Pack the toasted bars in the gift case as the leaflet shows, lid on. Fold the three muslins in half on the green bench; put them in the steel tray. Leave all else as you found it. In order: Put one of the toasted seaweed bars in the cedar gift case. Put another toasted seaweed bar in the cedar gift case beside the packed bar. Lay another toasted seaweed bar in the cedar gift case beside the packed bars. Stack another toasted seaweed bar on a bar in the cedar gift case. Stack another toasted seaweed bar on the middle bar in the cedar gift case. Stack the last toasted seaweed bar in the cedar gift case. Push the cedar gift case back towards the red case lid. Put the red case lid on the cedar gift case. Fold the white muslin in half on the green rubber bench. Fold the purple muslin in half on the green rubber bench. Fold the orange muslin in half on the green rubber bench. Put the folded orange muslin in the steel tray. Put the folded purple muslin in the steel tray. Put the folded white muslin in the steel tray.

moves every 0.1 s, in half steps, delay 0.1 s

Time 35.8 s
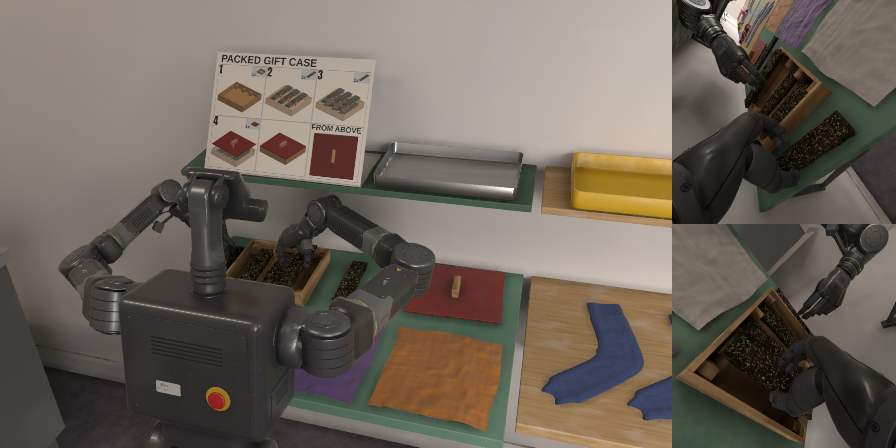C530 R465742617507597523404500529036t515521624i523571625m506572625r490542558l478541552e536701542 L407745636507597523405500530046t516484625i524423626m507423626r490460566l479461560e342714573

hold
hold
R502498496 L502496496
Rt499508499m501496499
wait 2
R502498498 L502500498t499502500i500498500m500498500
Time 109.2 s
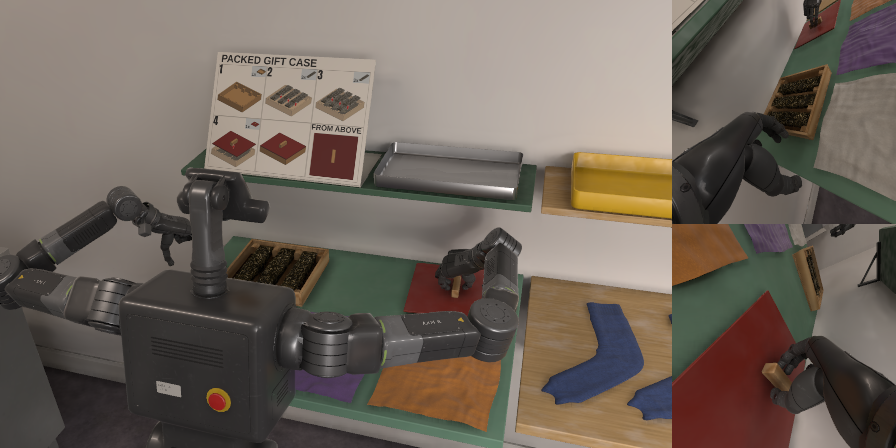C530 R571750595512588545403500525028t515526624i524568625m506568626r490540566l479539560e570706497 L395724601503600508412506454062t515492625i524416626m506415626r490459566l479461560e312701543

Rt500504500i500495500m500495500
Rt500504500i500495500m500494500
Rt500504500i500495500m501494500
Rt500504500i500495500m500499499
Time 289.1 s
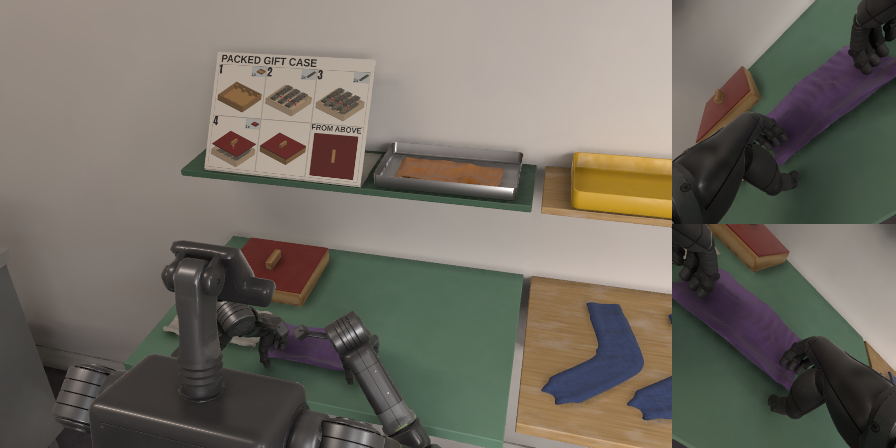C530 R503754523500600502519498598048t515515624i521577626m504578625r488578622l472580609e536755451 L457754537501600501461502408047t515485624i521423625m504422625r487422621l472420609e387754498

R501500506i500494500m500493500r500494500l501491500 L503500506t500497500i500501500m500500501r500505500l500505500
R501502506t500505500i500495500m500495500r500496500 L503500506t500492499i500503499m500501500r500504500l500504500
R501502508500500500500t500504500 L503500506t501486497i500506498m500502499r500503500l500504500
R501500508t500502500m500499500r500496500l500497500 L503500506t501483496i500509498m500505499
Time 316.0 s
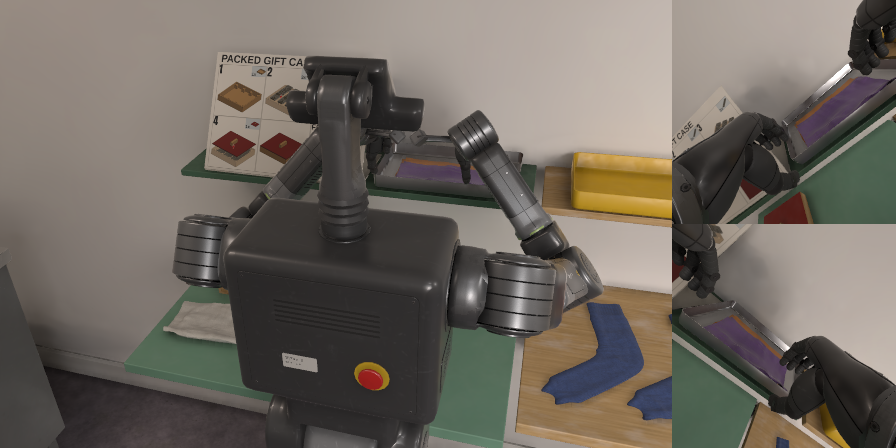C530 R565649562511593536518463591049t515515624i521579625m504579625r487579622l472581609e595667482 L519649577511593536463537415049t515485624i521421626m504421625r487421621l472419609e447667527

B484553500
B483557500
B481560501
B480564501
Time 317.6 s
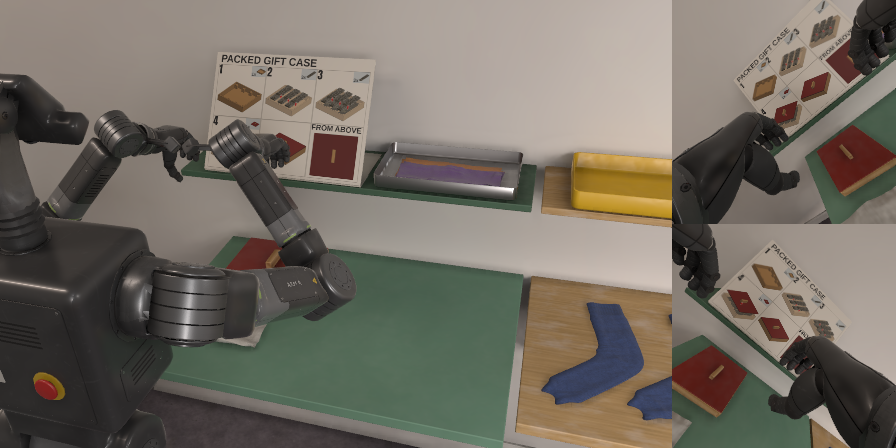C530 R457649562511593536517463591049t515515624i521579625m504579625r487579622l472581609e489667482 L411649576511593536463537415049t515485624i521421626m504421625r487421621l472419609e341667525

B489536501
B491529500
B493522500
B496514500
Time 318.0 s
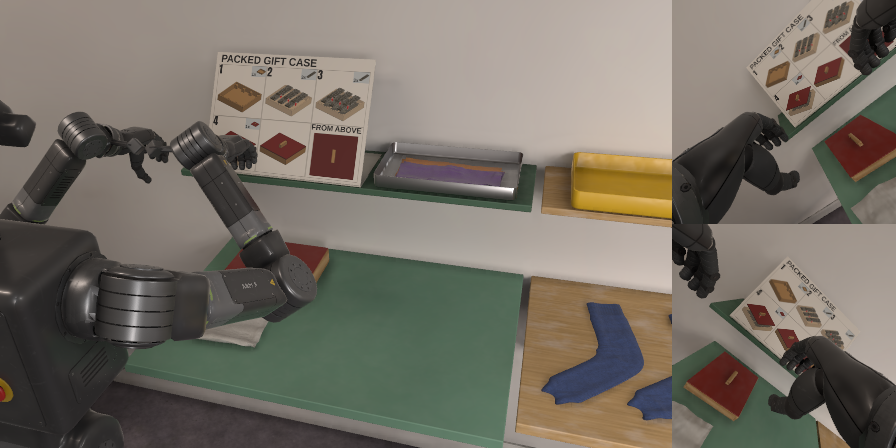C530 R440649562511593536517463591049t515515624i521579625m504579625r487579622l472581609e473667482 L394649576511593535464537415049t515485624i521421626m504421625r487421621l472419609e324667525

B498507500
hold
hold
hold
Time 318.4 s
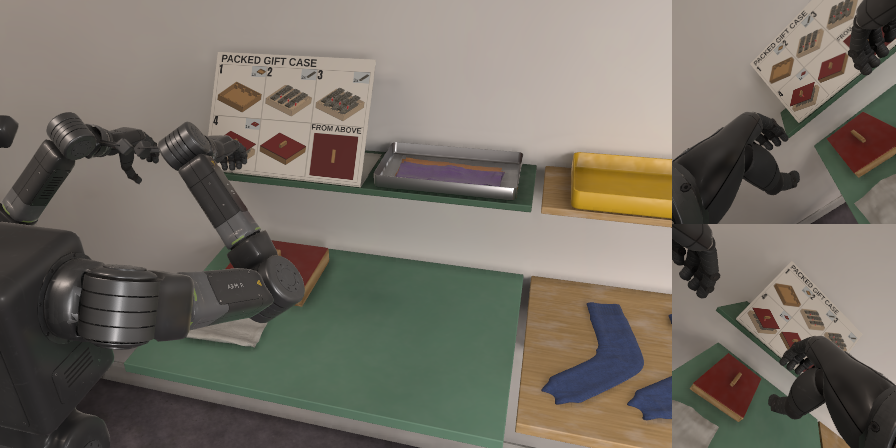C530 R437649562511593536517463591049t515515624i521579625m504579625r487579622l472581609e469667481 L391649576511593535464537415049t515485624i521421626m504421625r487421621l472419609e320667525

hold
hold
hold
hold
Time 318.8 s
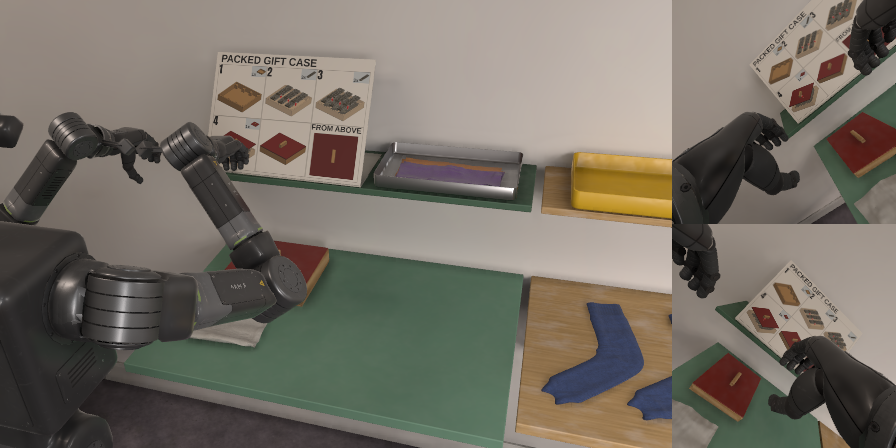C530 R437649562511593536517463591049t515515624i521579625m504579625r487579622l472581609e469667482 L391649576511593536463537415049t515485624i521421626m504421625r487421621l472419609e320667525

hold
hold
R500500498 L500500498
R498508498e494516501 L498508498e506516497
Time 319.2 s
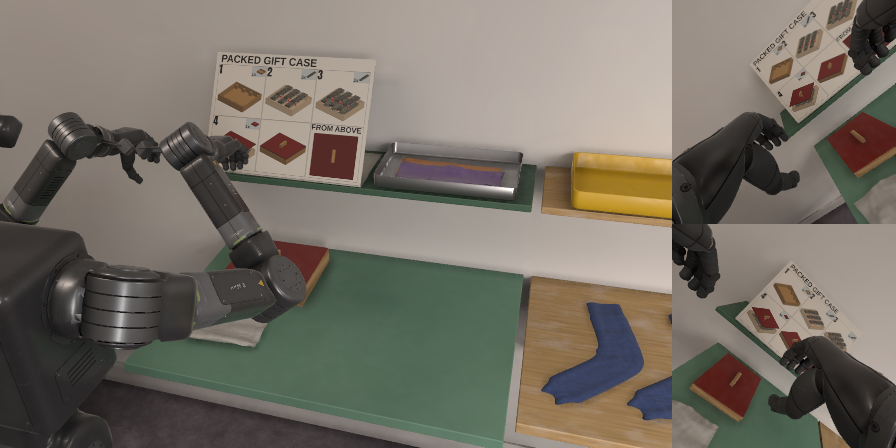C530 R437649562511593536517463591049t515515624i521579625m504579625r487579622l472581609e469667482 L391649576511593536463537415049t515485624i521421626m504421625r487421621l472419609e320667525

R498520498e490532503 L498520498e510530497
R498532498e487544504 L501532496e512544498
R500540498e489550505 L500540498e510550497
R500550498e490558501 L500548498e508558497
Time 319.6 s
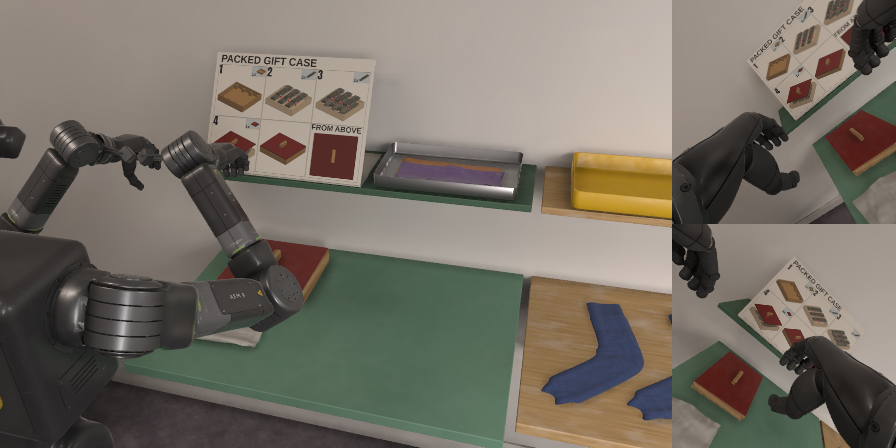C530 R437655562511593536517463591049t515515624i521579625m504579625r487579622l472581609e467672482 L391654576511593535463537415049t515485624i521421626m504421625r487421621l472419609e321672524

R500556498e490564499 L500556498e507562495
R500552498e492558501 L500552498e506558497
R498546498e494552503 L500548498e506554501
R498540498500500500500e495548507 L498540500500500500500e508548503
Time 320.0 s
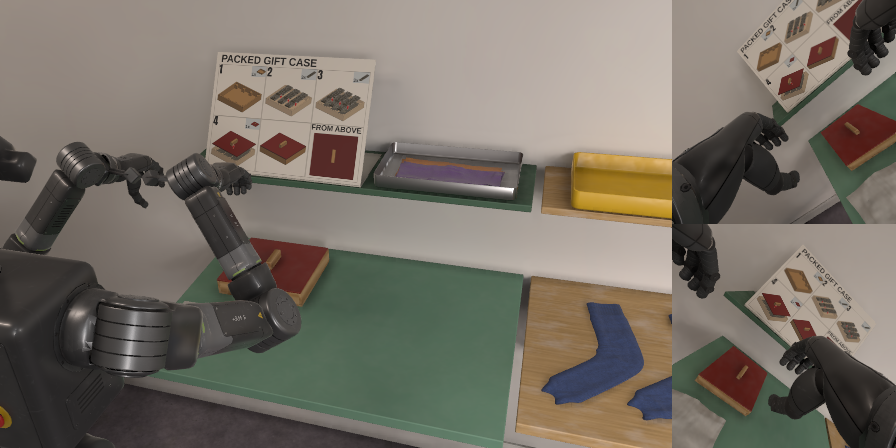C530 R437666562511593536517463591049t515515624i521579625m504579625r487579622l472581609e465685482 L391666576511593535463537415049t515485624i521421626m504421625r487421621l472419609e323684524

R498544498e495552507 L498544498e508552503
R500542500e495550509 L500542498e509550505
R500544500e497552508 L500544498e507552505
R500542498500500500500e497550510 L500542500e509550507
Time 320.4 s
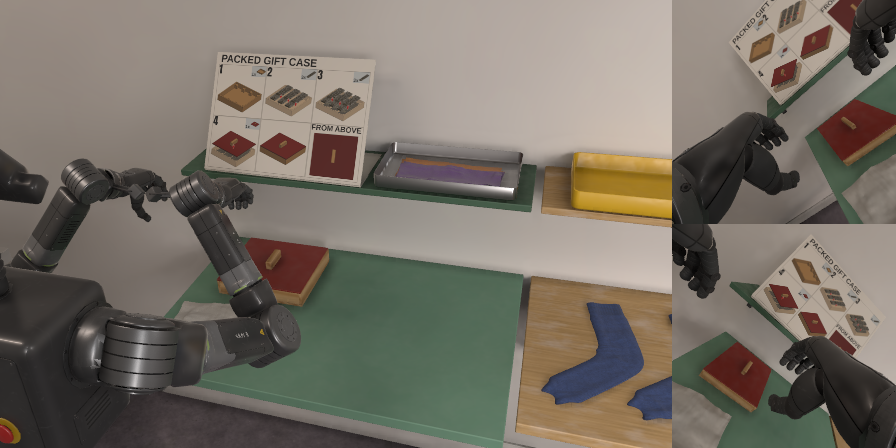C530 R437675562511593536517463591049t515515624i521579625m504579625r487579622l472581609e464695483 L391675576511593535463537415049t515485624i521421626m504421625r487421621l472419609e324695524

R500544498e497554510 L498544500e507552507
R500546498e497554510 L500546498e509554507
R500548498e497556510 L500548498e509554507
R498546498e497556512 L500546498e509556507
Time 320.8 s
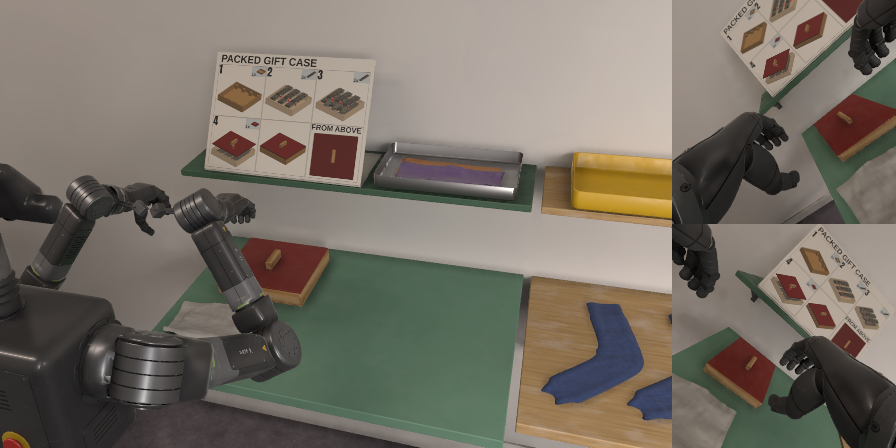C530 R437685562511593535517463591049t515515624i521579625m504579625r487579622l472581609e464706485 L391684576511593535463537415049t515485624i521421626m504421625r487421621l472419609e326705525

R498544500e494554513 L498544498e511554509
R498542500e496552516 L498542498498500500500e511552509
R500542498e496554516 L500542498e511552511
R500542498e496554516 L500544498e513554512
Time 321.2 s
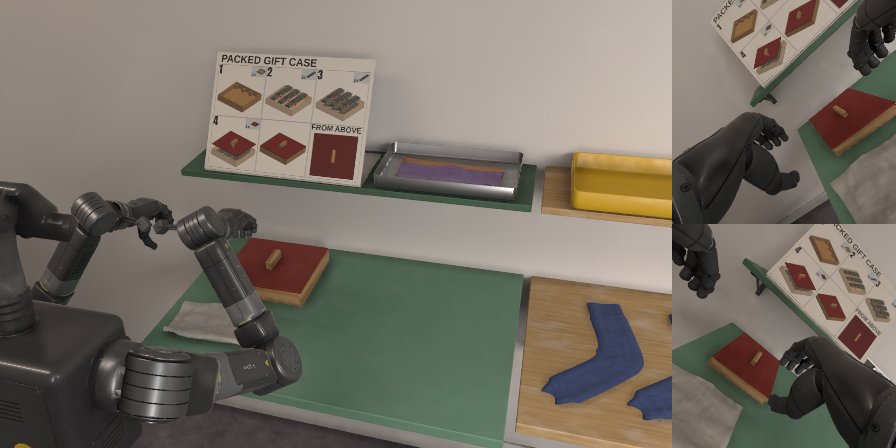C530 R437694563511593535517463591049t515515624i521579625m504579625r487579622l472581609e463717487 L391694576511593535463536414049t515485624i521421626m504421625r487421621l472419609e327717527

R500542498e496554518 L500544498e513556512
R500544498e496554518 L498542498e512556514
R499540496e494554519 L498538498502500500500e514554514
R499538496e493554521 L498538498e516554514
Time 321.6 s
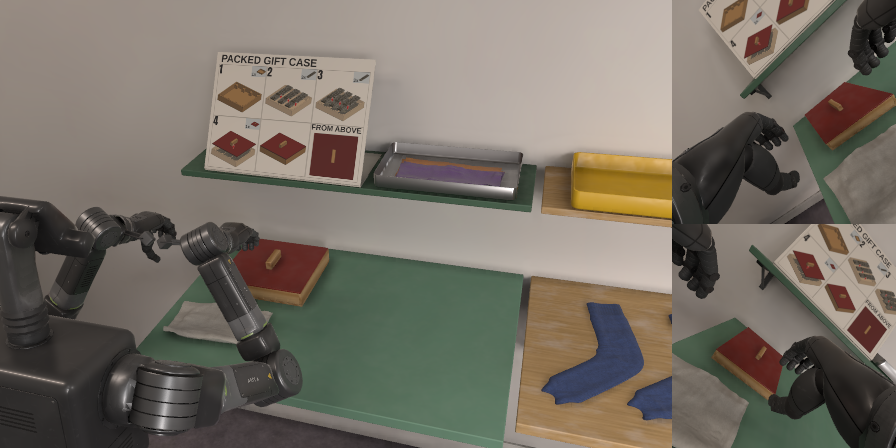C530 R437703563511593535517463591049t515515624i521579625m504579625r487579622l472581609e462728490 L391703576511593534463536414049t515485624i521421626m504421625r487421621l472419609e330728529

R499530496e493548527 L501530496e520548519
R501522496e492540529 L501522496e522540521
Re491526521 Le518524514
R499498496 L499500496502500500500
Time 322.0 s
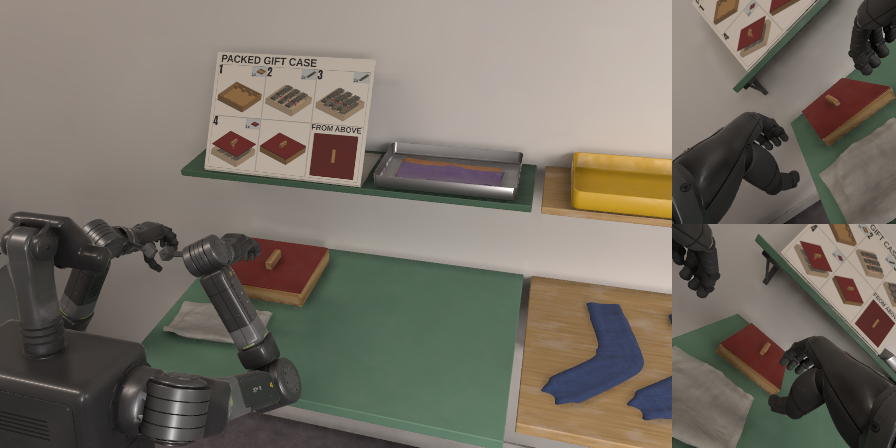C530 R437709562511593535517463591049t515515624i521579625m504579625r487579622l472581609e461738495 L391709576511593535464537414049t515485624i521421626m504421625r487421621l472419609e334737533

hold
hold
R500504500500500500500
hold
